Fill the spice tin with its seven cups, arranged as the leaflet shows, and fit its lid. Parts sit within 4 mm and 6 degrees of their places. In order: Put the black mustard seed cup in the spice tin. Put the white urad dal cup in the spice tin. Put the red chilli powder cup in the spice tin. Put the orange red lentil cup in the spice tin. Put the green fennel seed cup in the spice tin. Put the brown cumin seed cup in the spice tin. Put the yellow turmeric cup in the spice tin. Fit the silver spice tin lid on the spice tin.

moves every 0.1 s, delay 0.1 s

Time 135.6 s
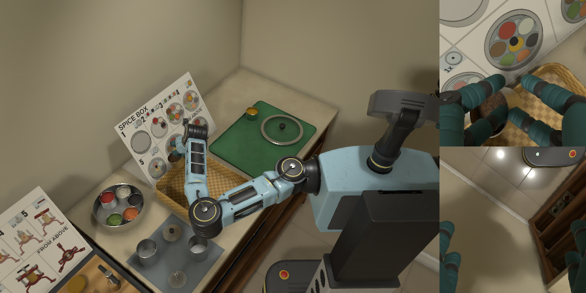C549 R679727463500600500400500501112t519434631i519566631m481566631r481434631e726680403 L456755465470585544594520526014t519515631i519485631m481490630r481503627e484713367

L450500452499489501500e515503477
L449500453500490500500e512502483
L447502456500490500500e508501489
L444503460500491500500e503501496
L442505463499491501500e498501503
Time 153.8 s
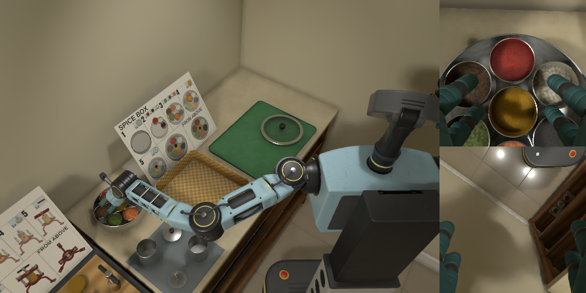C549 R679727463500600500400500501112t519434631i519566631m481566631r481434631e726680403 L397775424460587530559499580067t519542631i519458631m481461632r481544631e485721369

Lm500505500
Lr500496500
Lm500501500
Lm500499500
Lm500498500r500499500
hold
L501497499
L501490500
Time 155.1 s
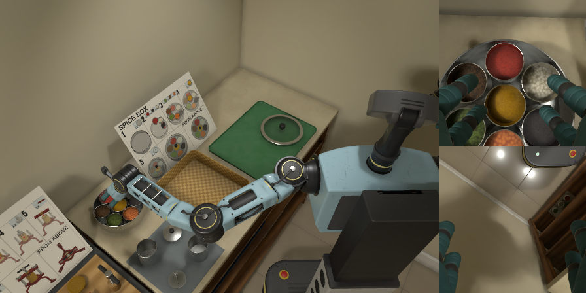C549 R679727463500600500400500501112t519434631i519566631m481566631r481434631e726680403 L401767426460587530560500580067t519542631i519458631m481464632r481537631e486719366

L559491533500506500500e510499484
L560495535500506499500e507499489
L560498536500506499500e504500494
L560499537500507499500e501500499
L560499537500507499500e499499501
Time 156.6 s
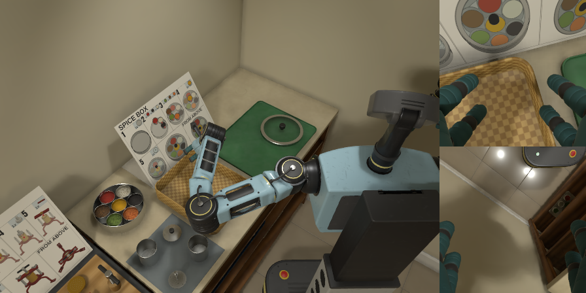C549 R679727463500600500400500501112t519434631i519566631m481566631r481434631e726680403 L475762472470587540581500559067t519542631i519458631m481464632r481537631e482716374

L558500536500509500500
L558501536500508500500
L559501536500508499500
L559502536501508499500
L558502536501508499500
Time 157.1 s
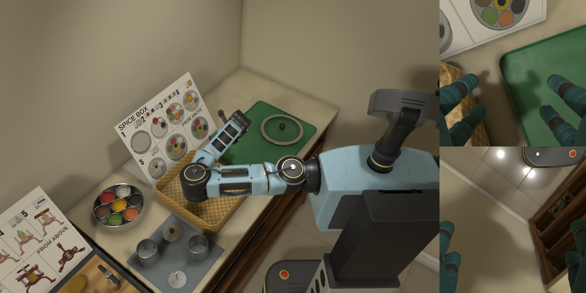C549 R679727463500600500400500501112t519434631i519566631m481566631r481434631e726680403 L501762488475587543587501549067t519542631i519458631m481464632r481537631e477710398

L558502536501508499500
L558503536501508499500
L558503536500508499500
L558503537500508500500e530490561
L558502537501507500500e535490558
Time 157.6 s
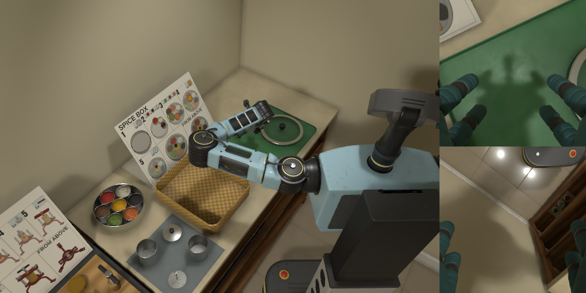C549 R679727463500600500400500501112t519434631i519566631m481566631r481434631e727680403 L526764504480587546592500539067t519542631i519458631m481464632r481537631e483704425

L558502537501507500500e539491554
L558501536501506499500
L557502536501506499500
L556506535501506499500
L552510533501506499500
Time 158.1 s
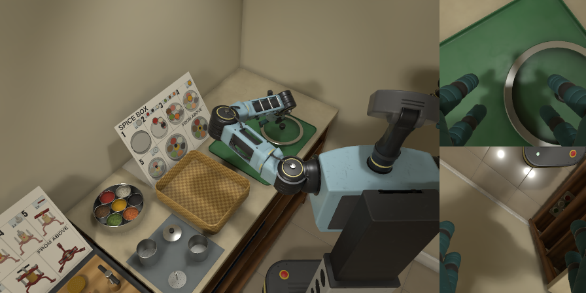C549 R679727463500600500400500501112t519434631i519566631m481566631r481434631e726680403 L551765519484587547595501530068t519542631i519458631m481464632r481537631e500701449

L538515524
L523517515
L509513506
hold
L499502500501501500500
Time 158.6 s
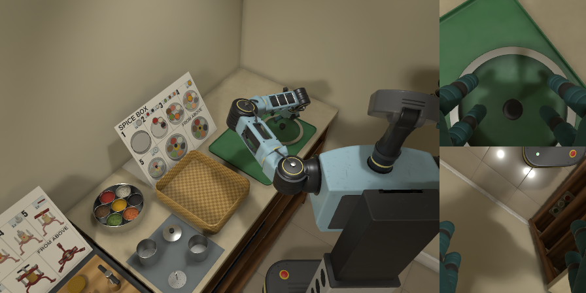C549 R680727463500600500400500501112t519434631i519566631m481566631r481434631e726680403 L567771529487587548597500525068t519542631i519458631m481464632r481537631e514704459

hold
hold
hold
hold
L498499499
L497499499
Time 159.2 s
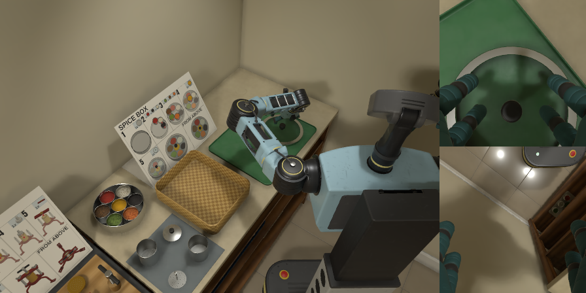C549 R680727463500600500400500501112t519434631i519566631m481566631r481434631e726680403 L567772530488587548597500524068t519542631i519458631m481464632r481537631e514705459

hold
hold
hold
L500508498t500494500i500506500m500506499r500494500
L500516498t500488500i500512500m500510499r500489500
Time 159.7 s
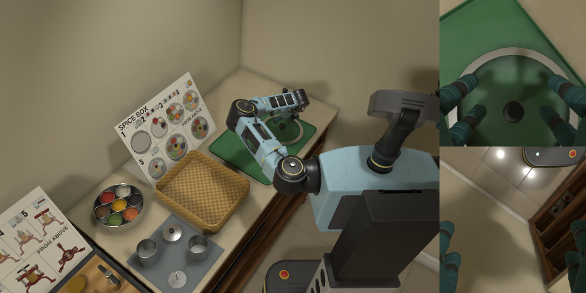C549 R680727463500600500400500501112t519434631i519566631m481566631r481434631e726680403 L566772530488587548597500524067t519542631i519458631m481464632r481537631e513705459

L500521497t500488500i500512500m500505500r500494500
L500519498t500493500i500511500m500505500r500495500
L500512498t500495500i500505500m500503500r500497500
Lt500498499m500504499r500496499
Lt500491498i500511497m500513497r500486497
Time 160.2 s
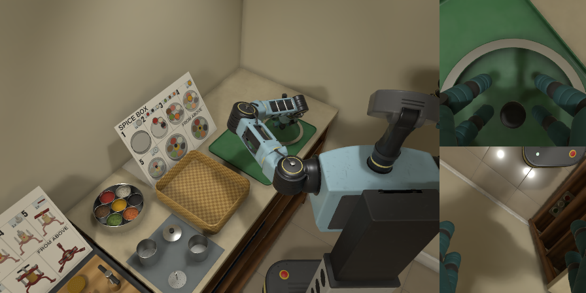C549 R680727463500600500400500501112t519434631i519566631m481566631r481434631e726680403 L566779529487587548597500524040t519528631i519472631m481472631r481528631e514708459

Lt500497499i500506499m500505499r500494499
Lt500500501i500500501m500498501r500502501
Lt500503501i500496501m500505501r500500501
Lr500494502
Li500498500r500492500
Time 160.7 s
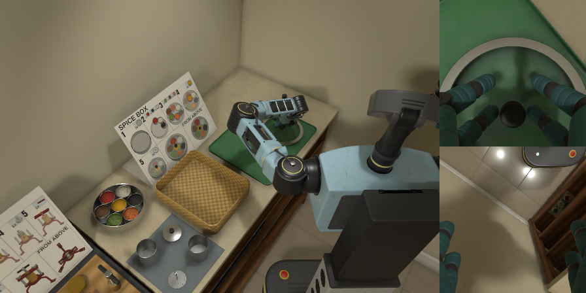C549 R680727463500600500400500501112t519434631i519566631m481566631r481434631e726680403 L566779529488587548597500524035t519526631i519475631m481479631r481523631e514708459

Lm500507500r500491499
Lm500507500r500489498
Lm500507500
Lm500509499
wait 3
L499491500
L499480500
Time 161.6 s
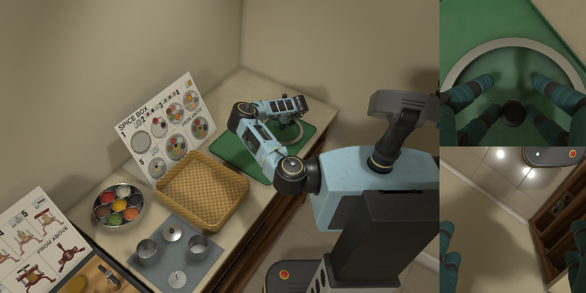C549 R680727463500600500400500501112t519434631i519566631m481566631r481434631e726680403 L567779529487587548597500524036t519526631i519474631m481481633r481520633e514708459

L497461499500499499500e495482497
L494449495500498499500e490475493
L481450483500496500500
L467461472500495500500
L454477462500493500500
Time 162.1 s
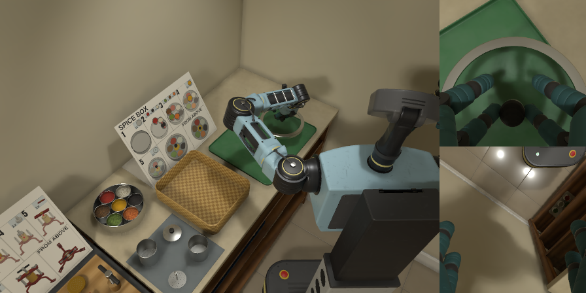C549 R680727463500600500400500501112t519434631i519566631m481566631r481434631e727680403 L563763526487587548596500527036t519526631i519474631m481481634r481519633e511701457

L447488458500493500500
L444494456499492500500
L444495455499492500500
L445496455499491500500
L446496455499491501500
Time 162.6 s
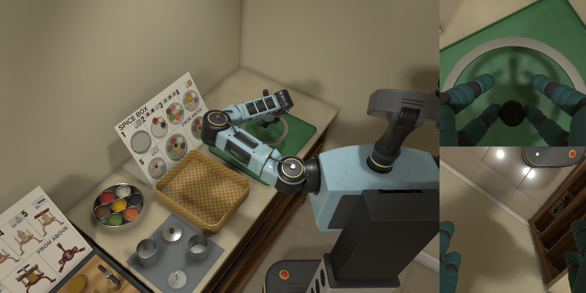C549 R679727463500600500400500501112t519434631i519566631m481566631r481434631e727680403 L541758509482586547593499537036t519526631i519474631m481480634r481519633e491699440

L446496455499491501500
L445496455499491501500
L445497455499491500500
L445497455499490500500
L446497455499490500500
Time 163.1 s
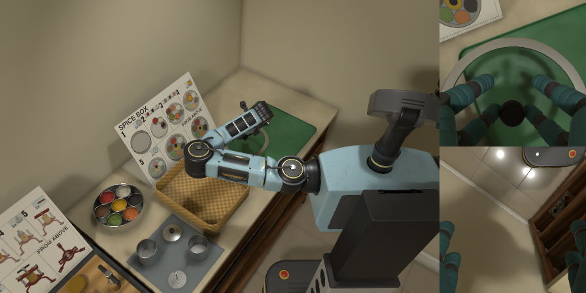C549 R679727463500600500400500501112t519434631i519566631m481566631r481434631e727680403 L517757490477587544588499548036t519526631i519474631m481480634r481519633e478705413

L446498455499490501500e501523430
L446499455499490501500e508525432
L446499455500490501500
L446499455500489500500
L445499455500489500500
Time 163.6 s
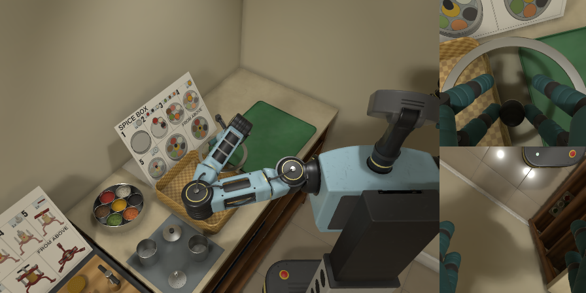C549 R679727463500600500400500501112t519434631i519566631m481566631r481434631e726680403 L494756472471587541580499560036t519526631i519474631m481480634r481519633e479715383

L445499454499489501500e526513448
L446500454499490501500e528513454
L446499454499490501500e528512460
L446499455500490501500e527509466
L445499455500490501500e524505473
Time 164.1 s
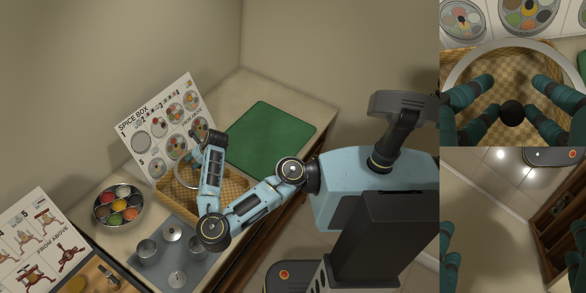C549 R679727463500600500400500501112t519434631i519566631m481566631r481434631e726680403 L468756451465587535569499572036t519526631i519474631m481480634r481519633e492722357

L446500455500490500500e522504476
L446499455499490500500e518503481
L446500455499491500500e513502488
L445499456499491501500e510501490
L444500459500491501500e504500496
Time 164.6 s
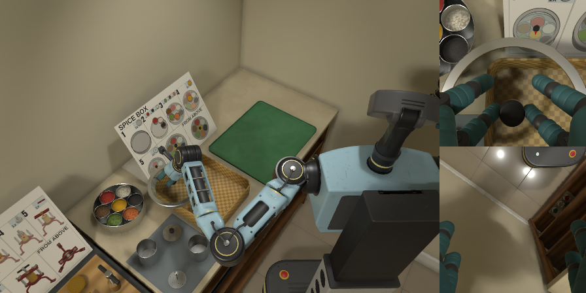C549 R679727463500600500400500501112t519434631i519566631m481566631r481434631e726680403 L446756434461587530560499580036t519526631i519474631m481480634r481519633e499723350

L441499467500491501500e494498505
L437499478500492501500e484496515
L433499488499493501500e475494525
L431501494499493501500e471493532
L434508497500493502500e471494535
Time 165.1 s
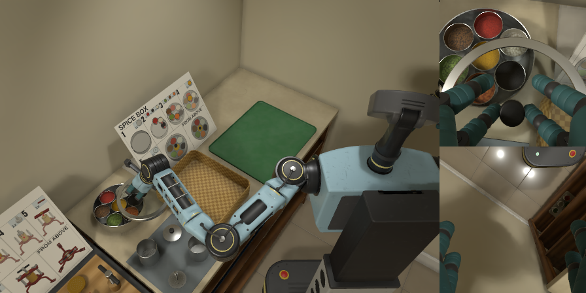C549 R679727463500600500400500501112t519434631i519566631m481566631r481434631e726680403 L420756423458587525551499586036t519526631i519474631m481480634r481519633e496722353

L439514499500493502500e474495536
L453517499
L467515500500497502500
L483510500
hold
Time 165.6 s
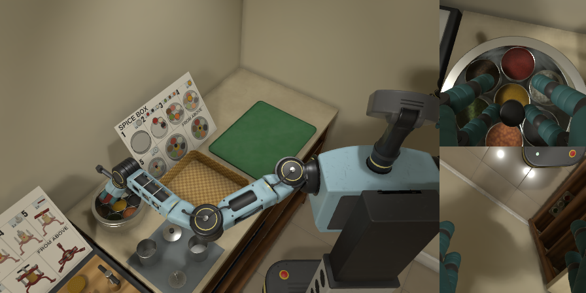C549 R679727463500600500400500501112t519434631i519566631m481566631r481434631e726680403 L397763423456587523544499590036t519526631i519474631m481480634r481519633e486720367

hold
hold
hold
hold
hold
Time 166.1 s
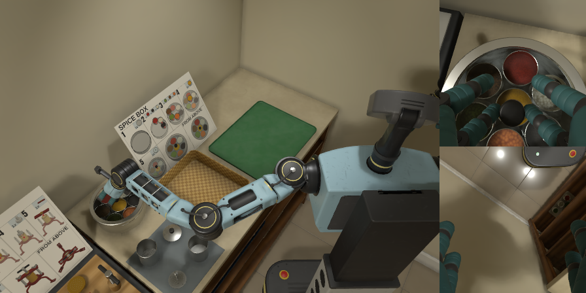C549 R679727463500600500400500501112t519434631i519566631m481566631r481434631e726680403 L396764423455587522544500590036t519526631i519474631m481480634r481519633e485720368

L502498500
L503498500
L503498500
hold
hold
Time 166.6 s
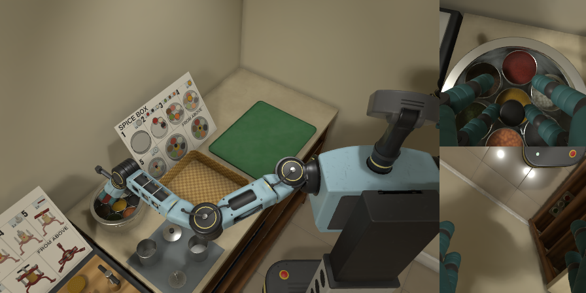C549 R679727463500600500400500501112t519434631i519566631m481566631r481434631e726680403 L397764423455587522544500590036t519526631i519474631m481480634r481519633e485720368

hold
L501504499
L501509498
L501512498
L501511498
L501510499
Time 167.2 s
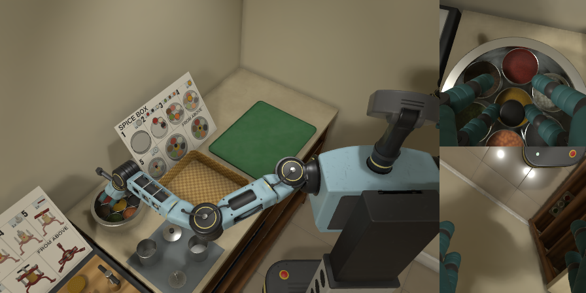C549 R679727463500600500400500501112t519434631i519566631m481566631r481434631e726680403 L397766423455587522544500590036t519526631i519474631m481480634r481519633e485721368

L501508499
L501505499
hold
hold
hold
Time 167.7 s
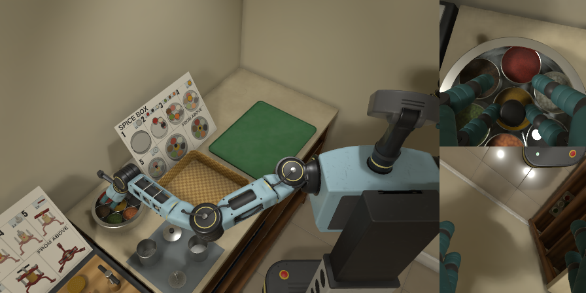C549 R679727463500600500400500501112t519434631i519566631m481566631r481434631e726680403 L397770423455586522544500590036t519526631i519474631m481481634r481519633e485721368

Lm500491500r500509500
hold
Lm500491500r500509500
Lm500494499r500507499
Lm500498499r500502499
Lm500500498r500500499
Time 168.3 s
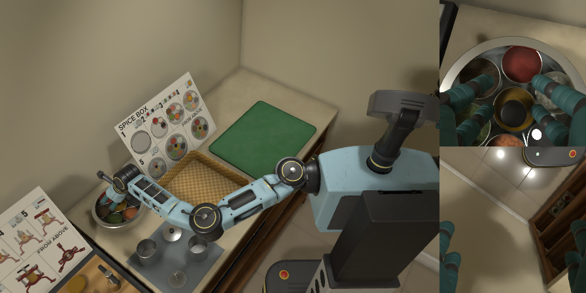C549 R679727463500600500400500501112t519434631i519566631m481566631r481434631e726680403 L397770423455587522544500590036t519526631i519474631m481472633r481529633e485721368

Lr500499499
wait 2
L501493500t500506500i500494500m500496499r500504499
L501484500t500518500i500482500m500484499r500516499
L503470499t500529500i500471500m500472500r500527500e499496499
L505459497t500532500i500466500m500467500r500533500e500494497
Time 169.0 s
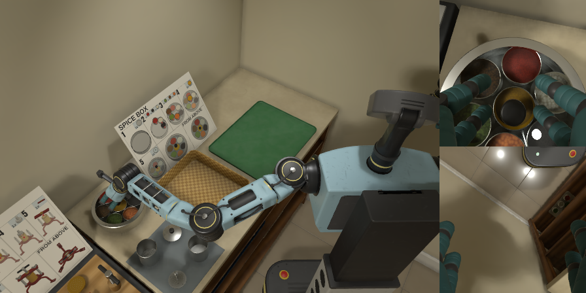C549 R679727463500600500400500501112t519434631i519566631m481566631r481434631e726680403 L397768423455587522544500590049t519533631i519468631m481467631r481533631e485721368

L510452495e503495493
L514452493t500511499
L515461493
L512472494
L507484496t500501500
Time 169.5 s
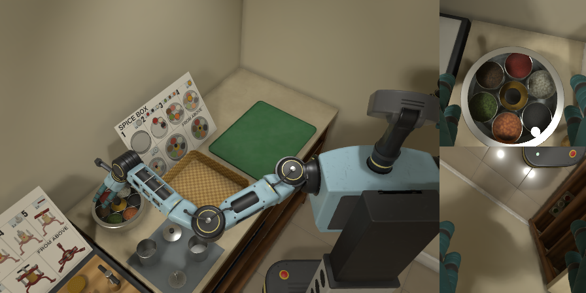C549 R679727463500600500400500501112t519434631i519566631m481566631r481434631e726680403 L401750421455586523544500590112t519565631i519434631m481435631r481566631e486718365

hold
hold
hold
hold
hold
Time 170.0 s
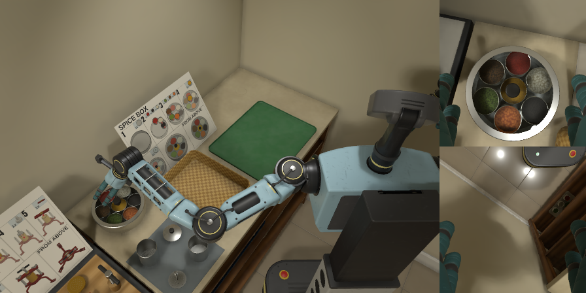C549 R679727463500600500400500501112t519434631i519566631m481566631r481434631e726680403 L402746420455587522544500590112t519566631i519434631m481434631r481566631e487717364

hold
hold
hold
hold
hold
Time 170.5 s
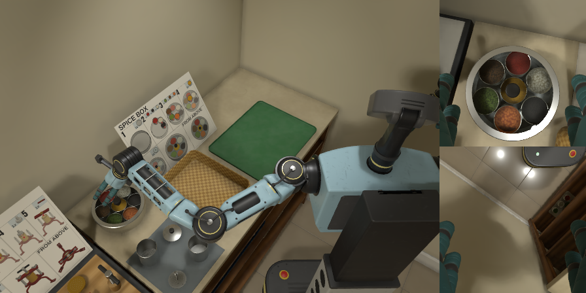C549 R679727463500600500400500501112t519434631i519566631m481566631r481434631e726680403 L402746420455587522544500590112t519566631i519434631m481434631r481566631e487717364

hold
hold
hold
hold
hold
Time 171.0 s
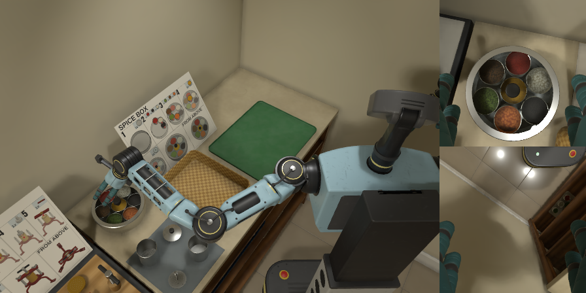C549 R679727463500600500400500501112t519434631i519566631m481566631r481434631e726680403 L402746420455587522544500590112t519566631i519434631m481434631r481566631e487717364

done
